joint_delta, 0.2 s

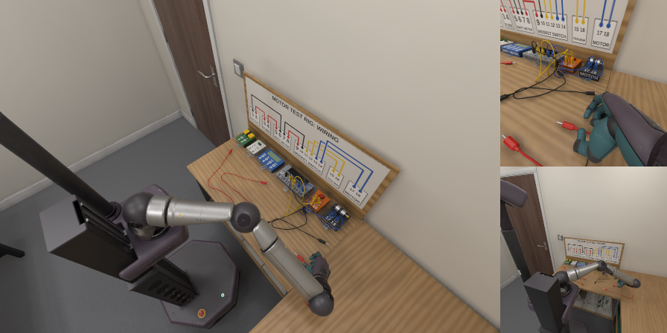R joints 44 92 -55 44 -77 -92 95, 456 -432 859, -5 50 -87, 100 8 -1, 10, tips 18 29 107, 17 65 108, 6 43 74, -10 40 66, -21 39 60. Torso joints 777. Base. Camera 174 -523 1862, 33 50 -80, 78 -62 -7

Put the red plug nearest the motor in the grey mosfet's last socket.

R499500501499503506501501t499499500i500500499m500500500r500500499l501501499
